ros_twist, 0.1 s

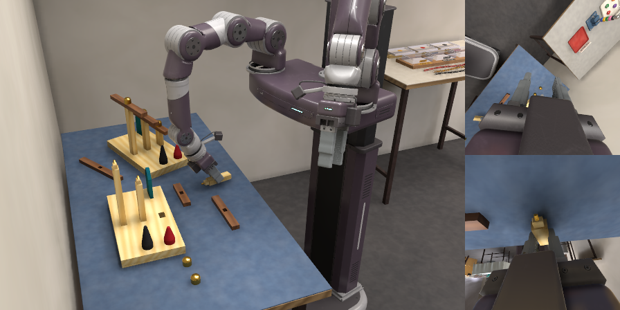R 287 -155 28, -53 2 -85, -5 -100 0, 25. L 352 393 361, 27 20 -94, 90 31 32, 46. Base. Camera 1012 981 845, -50 -72 -48, -82 58 -1

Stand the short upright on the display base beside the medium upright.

right_twist: {linear: {x: 0.061, y: 0.011, z: 0.095}, angular: {x: -0.09, y: -0.34, z: 0.08}}
right_gripper: {position: 0.015}
left_twist: {linear: {x: 0.000, y: 0.000, z: 0.000}, angular: {x: 0.00, y: 0.00, z: 0.00}}
left_gripper: {position: 0.046}
cmd_vel: {linear: {x: 0.000, y: 0.000}, angular: {z: 0.00}}
